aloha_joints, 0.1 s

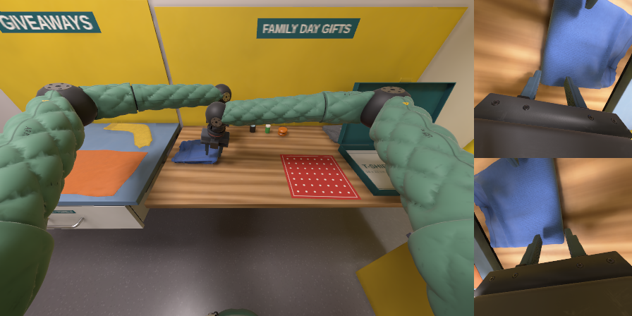R joints 94 24 -97 109 82 -72 87, 706 105 54, 18 19 -97, 2 -98 -19, 46. L joints 96 28 -101 86 98 -96 -122, 835 106 55, -18 19 -97, 2 98 19, 46. Torso joints 535. Base. Head 0 40. Camera 150 0 502, 76 0 -65, 0 -100 0
[1.682, 0.488, -1.770, 1.509, 1.717, -1.682, -2.137, 0.42, 1.645, 0.413, -1.696, 1.907, 1.423, -1.253, 1.525, 0.42, 0.535, 0.000, 0.000, 0.000, -0.002, 0.699]

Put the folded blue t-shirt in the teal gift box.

[1.678, 0.486, -1.770, 1.507, 1.714, -1.679, -2.135, 0.42, 1.642, 0.415, -1.696, 1.904, 1.429, -1.254, 1.519, 0.42, 0.535, 0.000, 0.000, 0.001, -0.001, 0.699]
